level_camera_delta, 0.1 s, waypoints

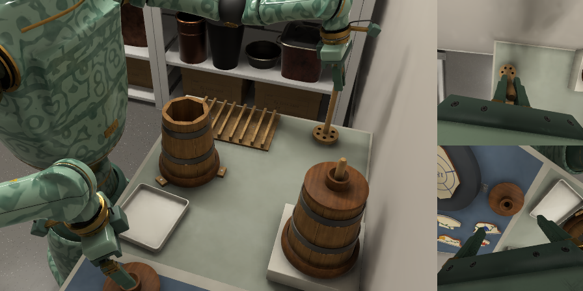R -178 670 419, 23 97 9, -32 -1 95, 110. L 303 617 875, 23 97 -12, -43 0 -90, 14. Base. Camera 796, 0 69 72, 100 0 0

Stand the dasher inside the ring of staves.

R500499500 L484466496499500501486 B500500500
